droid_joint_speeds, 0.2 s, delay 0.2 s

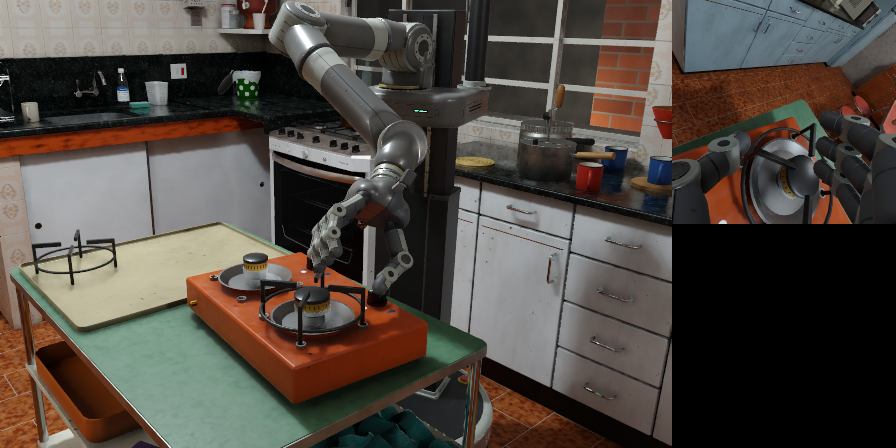R joints 19 81 60 94 45 -63 -3, 820 239 177, 84 9 -53, 41 -76 51, 71, tips 0 -49 176, 30 46 178, 0 46 178, -30 46 178. Torso joints 942. Base. Camera 1651 640 545, -84 -44 -31, -47 88 1

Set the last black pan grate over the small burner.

[0.27, -0.20, -0.03, 0.22, 0.15, -0.14, 0.22, 0.54, 0.000, 0.000, 0.000, 0.000, 0.000, 0.000, 0.000, 0.000, 0.000, 0.000, 0.000, 0.000, 0.000, 0.000, 0.000, 0.00]
